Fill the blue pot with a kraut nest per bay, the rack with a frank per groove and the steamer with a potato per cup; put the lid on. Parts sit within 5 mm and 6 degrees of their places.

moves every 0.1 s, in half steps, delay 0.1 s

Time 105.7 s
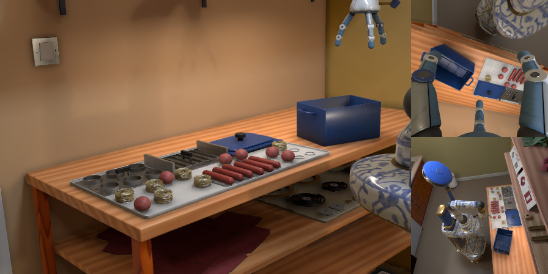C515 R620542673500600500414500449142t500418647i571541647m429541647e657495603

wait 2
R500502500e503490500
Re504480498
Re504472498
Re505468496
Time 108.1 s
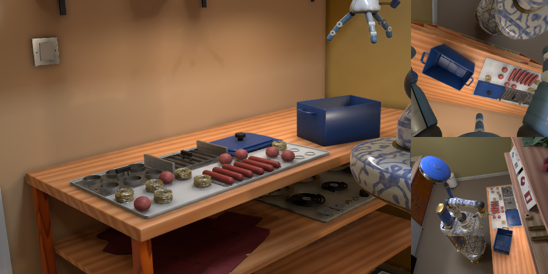C515 R619542673500600500414500449142t500392627i595555629m405555629e658482602

Rt500506505i494497504m506497504
R500498500t500512510i489494508m511494508
R500496500t500512510i489493508m511493508
Rt500512509i490494508m510494508
Rt500511508i491495507m509495507
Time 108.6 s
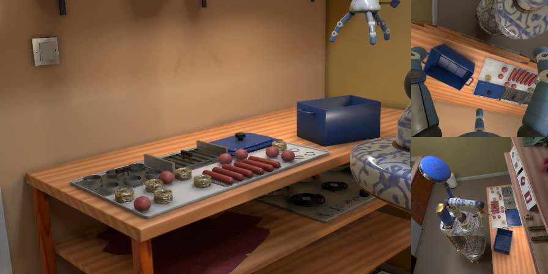C515 R619542673500600500414500449142t500403637i584549637m416549637e658482602

Rt500511507i489494508m511494508
Rt500510506i489494507m511494507
Rt500509503i489494504m511494504
R492498504501500498500t500507502i490494502m510494502
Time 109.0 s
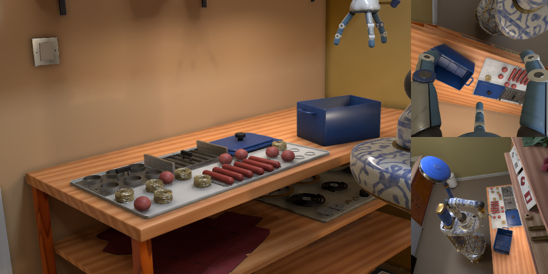C515 R619542673500600500414500449142t500415645i574543645m426543645e658482602

R478494514504502498500t500506501i491494501m509494501
R457492523508504496500t500504500i490494500m510494500
R435492533512506494500t500505500i490494500m510494500
R414494540515506493500t500508500i490494500m510494500
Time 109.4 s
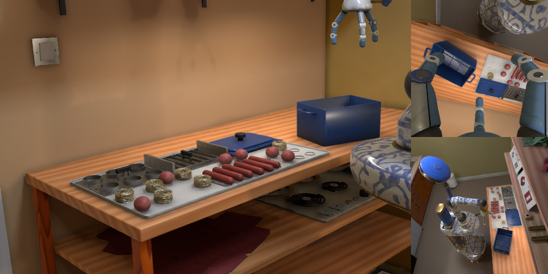C515 R613540677503600504413504451126t500424647i560534647m441534647e654482604

R393498542516506494500t500510500i490494500m510494500
R371508541515504496500t500509500i490494500m510494500
R350520539517502497500t500508500i490494500m510494500
R332536531516502501500t500508500i490494500m510494500e389522544
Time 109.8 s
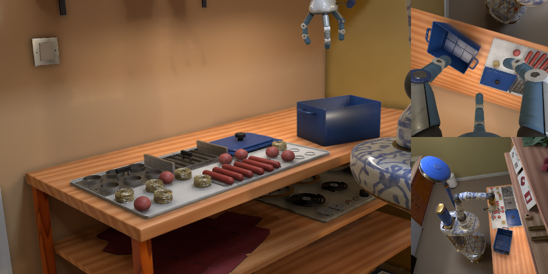C515 R587541686508599514412514455100t500436647i547527647m453527647e635482612

R321556519514502505500t500509500i490494500m510494500e387534546
R312576507511502508500t500510500i491495500m509495500e383550542
R310594492508500510500t500510500i495498500m505498500e383566538
R316610476502502514500t500509500i496498500m504498500e390576535
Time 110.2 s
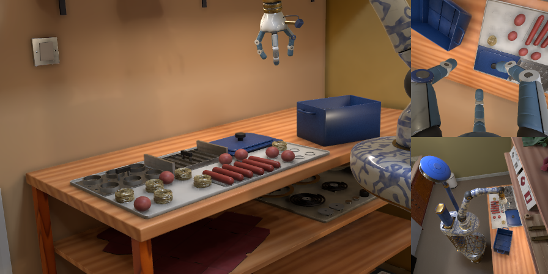C515 R548555690506597523411516458075t500447647i536521647m464521647e608490622

R330620464497502515500t500510500i498499500m502499500e401584530
R348624455494504515500t500502499i496498499m504498499e412586524
R369624447491506516500t500511498i485491496m515491496e425588520
R388618444489506516500t500504500i501500500m499500500e438586515
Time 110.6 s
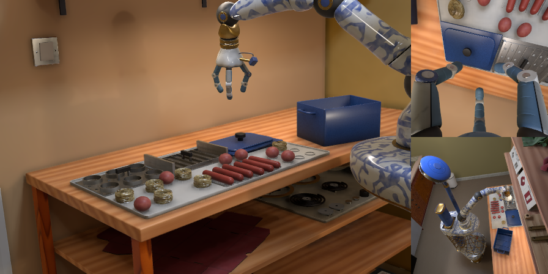C515 R512581682499598520408507461063t500456647i532519646m468519646e585509629

R406610446487508515500t500508499i495497499m505497499e450582512
R427596451488508514500t500500501i507504502m493504502e463568508
R444580458489508512500i505503501m495503501
R461558468489508509500
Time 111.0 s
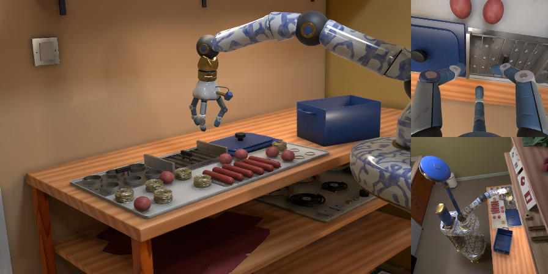C515 R492604670491599511406495467055t500463646i530517646m470517646e573528632

R476538478t500499500
R488520489498502503500
hold
R500498500499500502500
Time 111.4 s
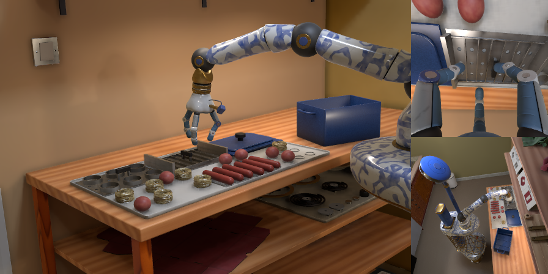C515 R488611666488599507405491470061t500461647i533519647m467519647e569536632

hold
hold
B500501500
B499504502
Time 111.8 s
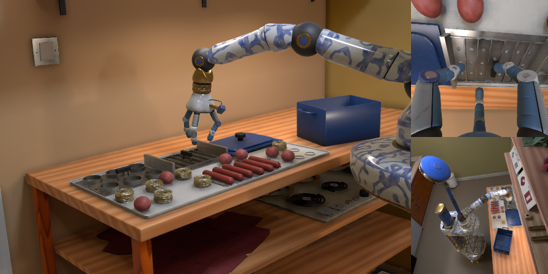C515 R488611666488599507405490470062t500461647i534519647m466519647e570536633

R500500500 B497510506
B494516509
B492521512
B491525515
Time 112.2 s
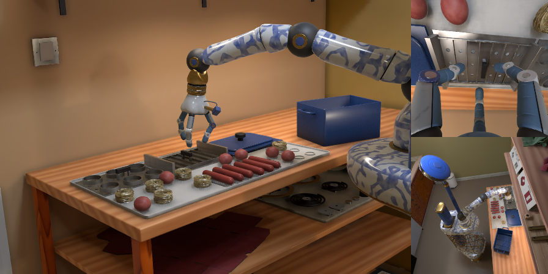C515 R482611659488599506406490468062t500461647i534519647m466519647e566535628

B490529517
B488533519
B487536521
B487538522
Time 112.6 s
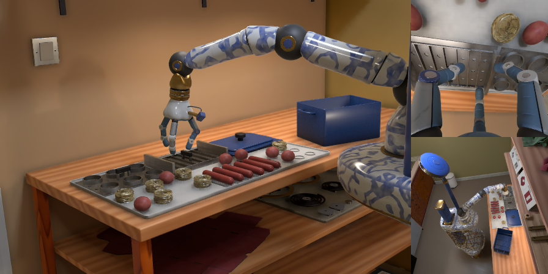C515 R470611638487599506408490463062t500461647i534519647m466519647e556536613

B486538522
B486538522
B486538522
B487537521
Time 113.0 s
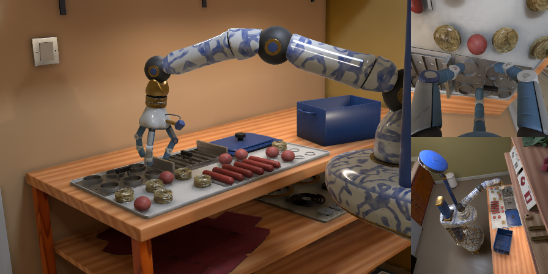C515 R456611612487599505410490457062t500461647i534519647m466519647e543536593

B488534520
B489531518
B490527516
B492523513
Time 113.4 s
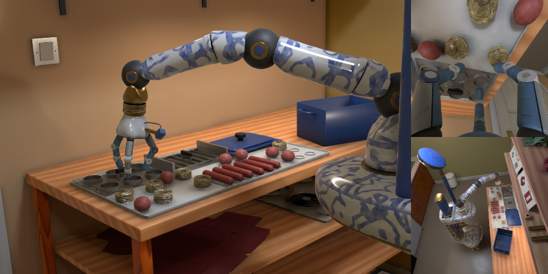C515 R445611588487599504413490452062t500461647i534519647m466519647e533536574

B494518510
B496513507
B498507504
hold
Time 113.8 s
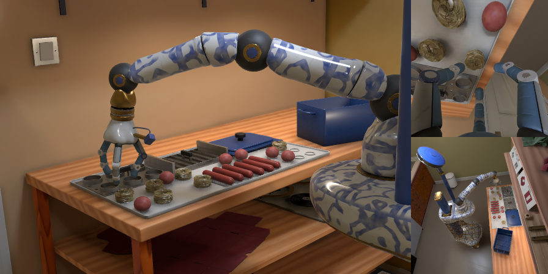C515 R440611576487599504414490449062t500461647i534519647m466519647e528536563

hold
R508512510
R513526519500502500500
R511542515
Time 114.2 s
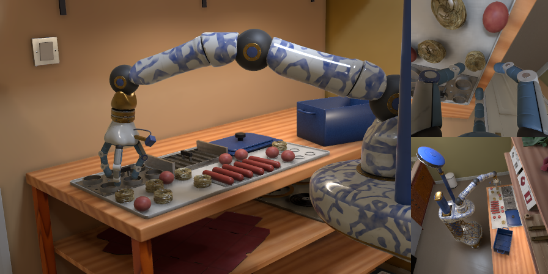C515 R441613578487599504414490449062t500461647i534519647m466519647e528535563

R507554507t500503500i498499500m503499500
R502548501t500505500i496498500m504498500
R502534501t500505500m504497500
R502516501t500505500i496498500m504497500
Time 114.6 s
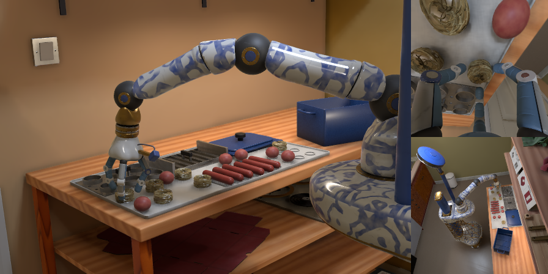C515 R442624579487599504414490450056t500465647i531518647m469518647e527538564

Rt500505500i496497500m504497500
Rt500505500i496497500m504498500
Rt500505500i496497500m505498500
Rt500503499i497498499m504498499
Rt500502499
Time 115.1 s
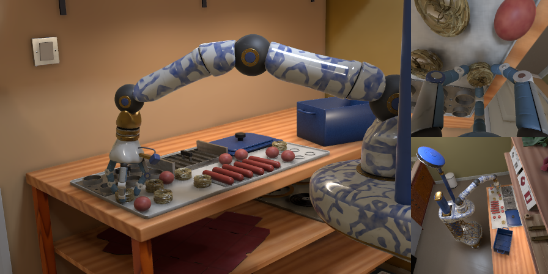C515 R442625579487599504414490450047t500470647i528516647m473516647e527538564

hold
R498498499i496499499
hold
hold
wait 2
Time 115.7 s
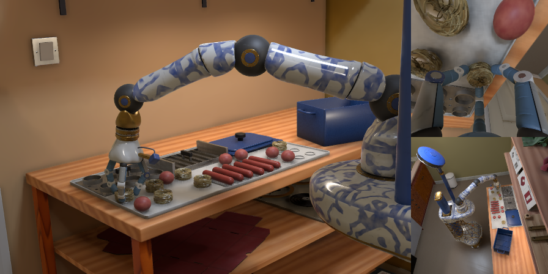C515 R442625579487599504414490450047t500470647i528516647m473515647e527539564

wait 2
R502496501
R503480502
R510462507500502500500
R530454526500508500500
R553456549501516498500
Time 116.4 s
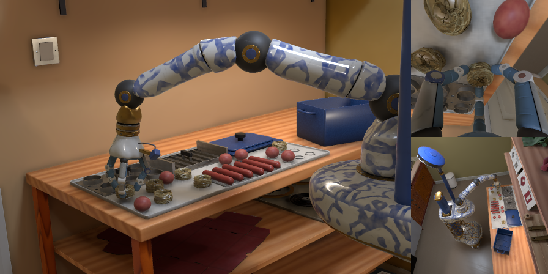C515 R443621580487599504414490450047t500470647i528516647m473515647e528535564

R570464564501520498500i497498499
R578476567501520498500
R578482569501522498500
R580482573501522498500
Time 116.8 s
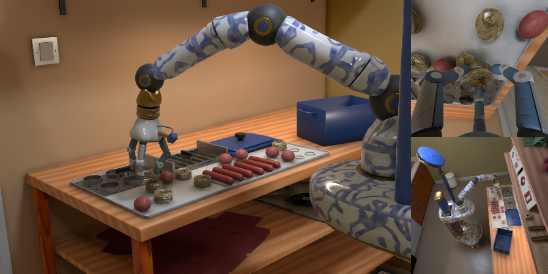C515 R457613592487599507408491462047t500470647i528516647m473515647e537520568

R582482572501522498500
R579482568501522498500
R580484571502522497500
R580484571502522497500
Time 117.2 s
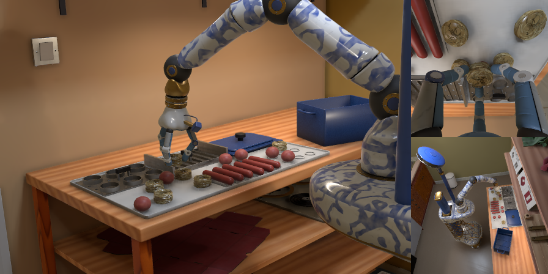C515 R473610606489599509403491476047t500469647i528516647m473515647e546509573

R580482571503522500500
R580482571503522500500
R580484571503522500500e529480511
R579484572503522500500
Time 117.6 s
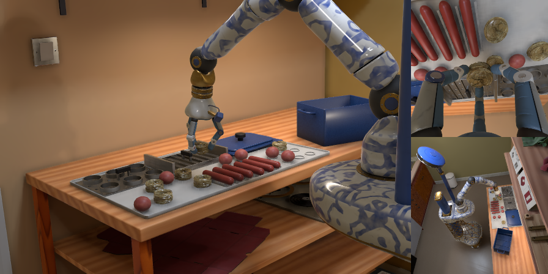C515 R493606624491599513400492495047t500469647i528516647m473515647e555502577

R578482569503522500500
R580482571503522500500
R581484569503522500500
R580482571503522500500
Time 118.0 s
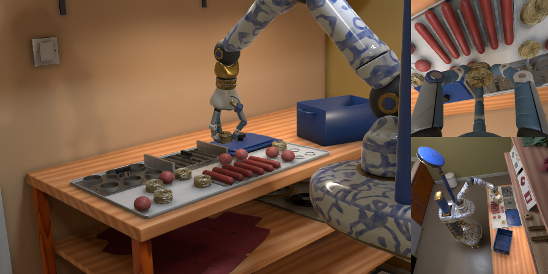C515 R510603640493598516401491511047t500469647i528516647m473515647e562499580

R580484571503522500500
R580484571504522501500
R580484571504522501500
R580484571503522502500
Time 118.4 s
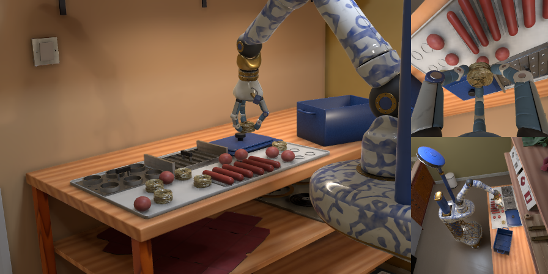C515 R528599655496598519404490528047t500469647i528516647m473515647e569497585

R578484569503520502500
R580482571504520501500
R579484568504522501500
R580484571506522502500
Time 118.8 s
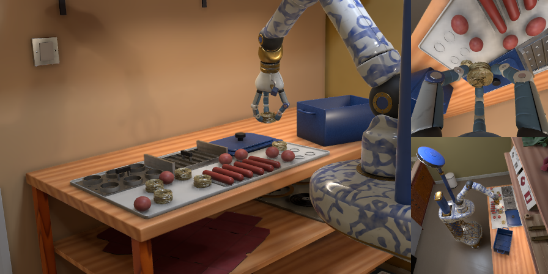C515 R546595671497598522410488542047t500469647i528516647m473515647e574497591

R580484571505522503500
R579484568505520503500
R578484569506520502500e515520535
R577486568505522503500e512524538
